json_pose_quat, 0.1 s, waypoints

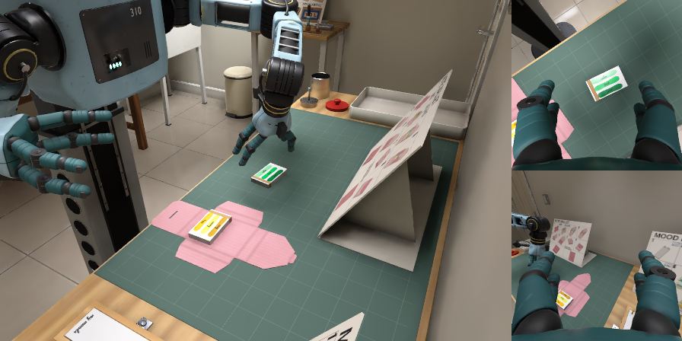R 358 -322 306, 83 55 -14, 55 -84 -3, 112, tips 19 -66 131, 19 66 131, -19 66 131, -19 -66 131. L 402 102 103, -31 22 -93, 57 82 0, 112, tips 19 66 131, 19 -66 131, -19 -66 131, -19 66 131. Base. Camera 757 -598 552, -40 74 -55, 88 47 -1
{"right": {"position": [0.358, -0.322, 0.306], "rotation": [0.198, -0.726, -0.208, -0.625], "gripper": 0.112, "thumb": [0.019, -0.066, 0.131], "index": [0.019, 0.066, 0.131], "middle": [-0.019, 0.066, 0.131], "ring": [-0.019, -0.066, 0.131]}, "left": {"position": [0.402, 0.102, 0.103], "rotation": [0.182, -0.292, -0.937, -0.058], "gripper": 0.112, "thumb": [0.019, 0.066, 0.131], "index": [0.019, -0.066, 0.131], "middle": [-0.019, -0.066, 0.131], "ring": [-0.019, 0.066, 0.131]}, "base": [0.000, 0.000, 0.000]}

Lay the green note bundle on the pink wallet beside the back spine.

{"right": {"rotation": [0.197, -0.726, -0.208, -0.625]}, "left": {"position": [0.400, 0.125, 0.097], "rotation": [0.183, -0.157, -0.970, -0.029], "index": [0.019, -0.067, 0.131], "middle": [-0.019, -0.067, 0.131], "ring": [-0.019, 0.067, 0.131]}, "base": [0.000, -0.001, 0.000]}
